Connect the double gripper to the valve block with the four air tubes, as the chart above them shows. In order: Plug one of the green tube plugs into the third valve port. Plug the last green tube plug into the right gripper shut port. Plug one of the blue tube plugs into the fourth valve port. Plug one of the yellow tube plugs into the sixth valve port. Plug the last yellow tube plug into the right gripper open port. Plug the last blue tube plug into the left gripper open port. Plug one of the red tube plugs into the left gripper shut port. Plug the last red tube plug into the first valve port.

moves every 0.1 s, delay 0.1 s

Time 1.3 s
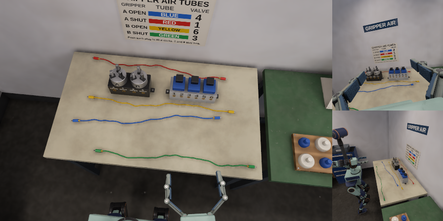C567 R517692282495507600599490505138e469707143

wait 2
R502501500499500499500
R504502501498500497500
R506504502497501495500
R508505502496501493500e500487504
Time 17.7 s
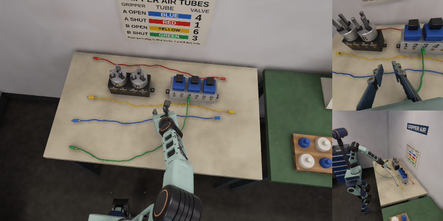C567 R487767362483577561596499528032e502654255

R448501478499484500505
R448500478499484501500
R449500478499484501500
R449500479499484500497
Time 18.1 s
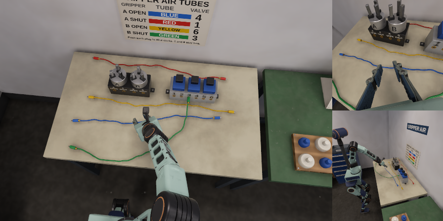C567 R465768352469578554587499550037e501652252

R449500479500485500500e499500503
R447500478499485500500e499501505
R449500478499484500500e496500507
R449500479499484500500
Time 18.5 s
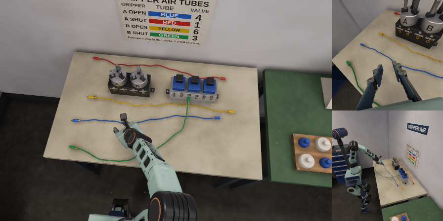C567 R442768342459579545573499568035e499651253

R448501478499485500500
R450502478500485500500
R449505478500484500504
R451511479499484500500
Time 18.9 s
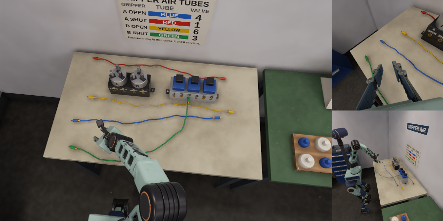C567 R420768333450580534555499583035e494651258

R454518481499484500500
R463524484500486500497
R473526489500489500500
R481522492500491500500
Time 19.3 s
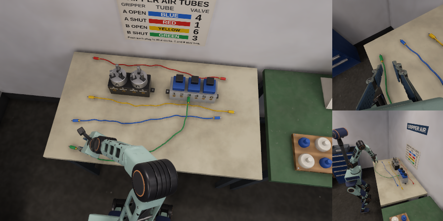C567 R402777325444580522536499593036e489655272

R487516495500494500500
R493509496500497500500
R496505498500498500500
hold
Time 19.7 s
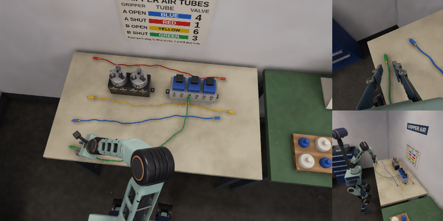C567 R397783323443580517528499596036e487661282

hold
hold
R492503502500500500503
R483506503499500500496
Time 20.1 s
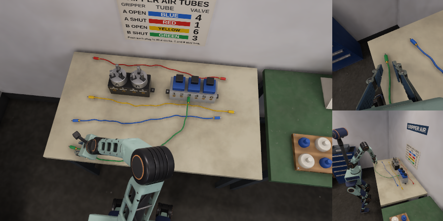C567 R396783323443580517527499596036e487661282

R478510504
R478512504500501500494
R485512504500501500500
R493511501
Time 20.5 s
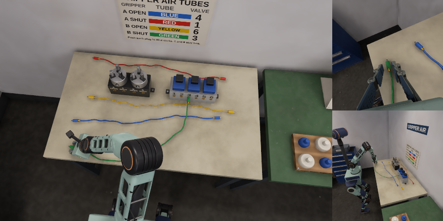C567 R387788325443580516528500596030e479664289

R498509501
R499506500
hold
hold
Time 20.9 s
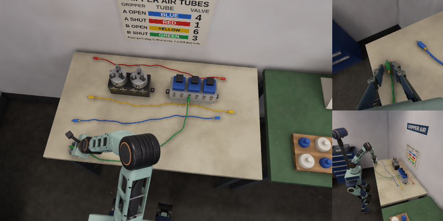C567 R386791325443580516528500596030e478667293

R500502500500500500470
hold
hold
hold
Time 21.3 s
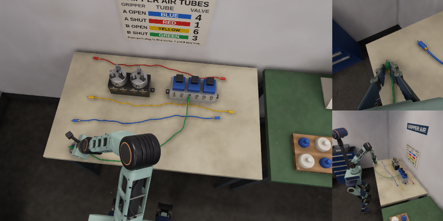C567 R386791325443580516528501596014e478667293

hold
hold
hold
hold
R503491503500502499500
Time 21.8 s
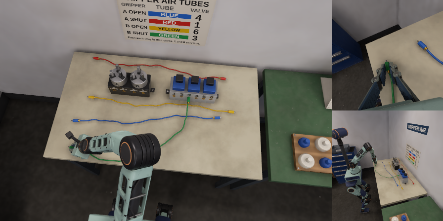C567 R386791325443580516528501596013e478667293

R508482506500505499500
R517477510500509500500
R527477517500514501500
R533482522500517500500
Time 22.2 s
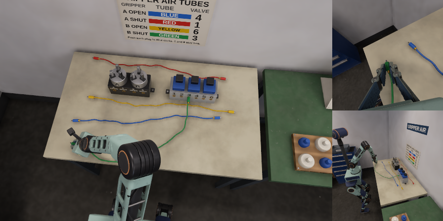C567 R391784329445581522538500593013e478661286

R534487523500518500500
R534493524500518500500
R536496524500518500500
R537498525500518500500
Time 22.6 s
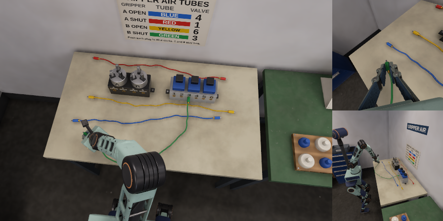C567 R404779337451580534558501581013e482655277

R537500525500518499500
R537500525500518499500
R537500525501518499500
R537500525501518500500
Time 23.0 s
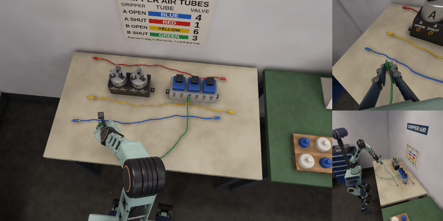C567 R423778350464581547580501560013e482654274

R536500524500518500500e489497500
R536500525500518500500
R536500525500518499500
R537500525500518499500
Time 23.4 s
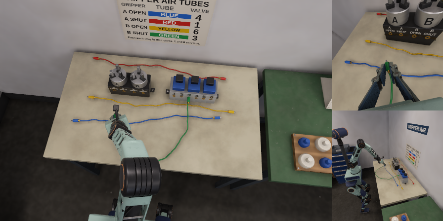C567 R438779360478580555593501537013e480653274

R537500524500518499500
R536501524500518499500
R535502524500517500500
R531503522500515500500
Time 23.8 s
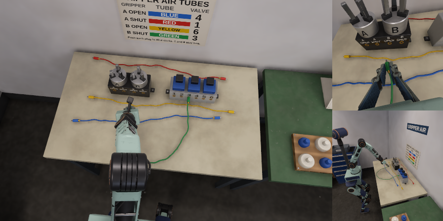C567 R454779371493581559599501511013e473653277

R526503520500514499500
R518503516500511499500
R511503512501507499500
R507502508501504499500
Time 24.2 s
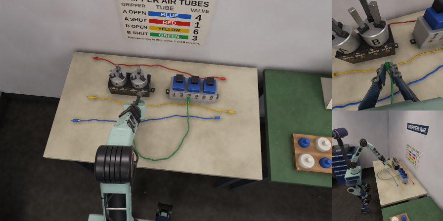C567 R464780379504581559600501492013e464655282

R504501505500502500500
R500500502500501500500
hold
hold
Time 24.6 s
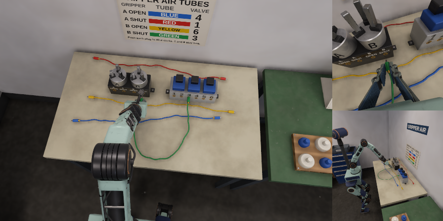C567 R466780381506580559599500489013e462657284

hold
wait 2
R501501504
R503501511
R503501515
